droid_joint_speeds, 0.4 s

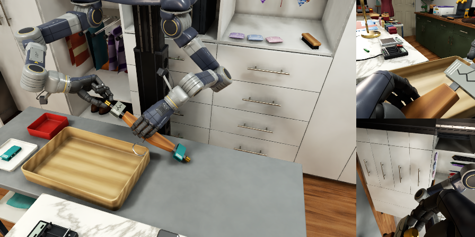R joints 10 85 -88 49 -32 94 19, 480 80 219, -2 82 -58, -100 -1 1, 19, tips 15 29 125, 24 63 125, 7 63 126, -10 43 56, -22 42 51. L joints 80 44 -75 103 80 -62 8, 484 200 143, 2 -64 -77, -98 15 -14, 40, tips 16 -19 124, 21 -73 125, 4 -74 125, -12 -73 122, -28 -70 109. Torso joints 625. Base. Camera 1142 561 743, -75 -24 -61, -31 95 0

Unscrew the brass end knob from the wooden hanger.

[0.42, -0.40, 0.00, 0.38, 0.57, -0.69, 1.27, 0.73, -0.001, -0.001, -0.001, 0.000, 0.004, 0.000, 0.000, 0.005, 0.000, 0.000, -0.005, 0.013, 0.002, -0.006, 0.017, 0.01, 0.00, 0.00, 0.00, 0.00, 0.00, -0.01, 0.74, 0.000, 0.000, 0.000, 0.000, 0.000, 0.000, 0.000, 0.000, 0.000, 0.000, 0.000, 0.000, 0.000, 0.000, 0.000, 0.002, 0.000, 0.000, 0.000]
